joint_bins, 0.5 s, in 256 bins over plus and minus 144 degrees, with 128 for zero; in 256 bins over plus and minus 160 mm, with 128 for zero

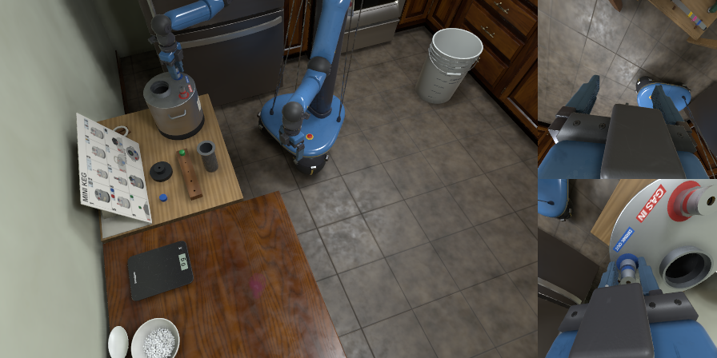R joints -13 61 41 1 -102 -109, 717 -69 235, 0 1 -100, 85 53 0, 38. L joints 30 27 79 0 -106 -30, 526 472 93, 0 0 -100, 0 -100 0, 94. Torso joints 665. Base. Camera 1099 1118 1250, -30 -43 -85, -79 61 -3

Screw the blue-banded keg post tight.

128 128 127 127 129 104 103 128 128 128 128 128 128 255 128 128 128 128
